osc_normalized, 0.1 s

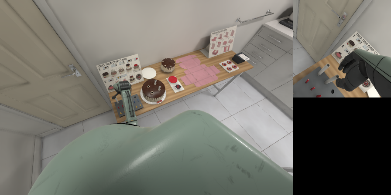R 598 -225 959, 0 -5 -100, 100 -9 0, 29, tips 19 32 149, 31 80 150, 9 81 149, -14 49 80. Base. Head -44 60. Camera 78 -46 1751, 36 -35 -87, -69 -72 0

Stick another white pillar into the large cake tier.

[0.000, -0.001, -0.048, 0.000, 0.000, 0.000, 0.65, 0.000, 0.000, 0.000, 0.000, -0.006, 0.000, 0.000, 0.000, 0.000, 0.000, 0.000, 0.000, 0.000, 0.000, 0.000, 0.000, 0.000]
